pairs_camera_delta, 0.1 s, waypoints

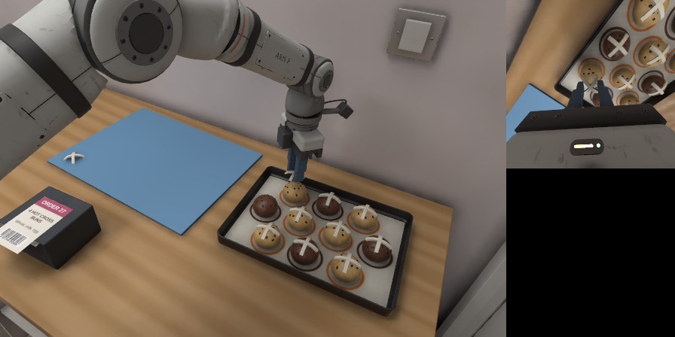R 93 6 758, -3 78 62, 31 60 -74, 25. Base. Camera 558, 4 -78 -63

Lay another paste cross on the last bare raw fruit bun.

position x=+0 y=+0 z=+0 rotation rx=+0.2 ry=-0.2 rz=-0.1 grip=-2 | base forward=+0 left=+0 turn_left=+0.0
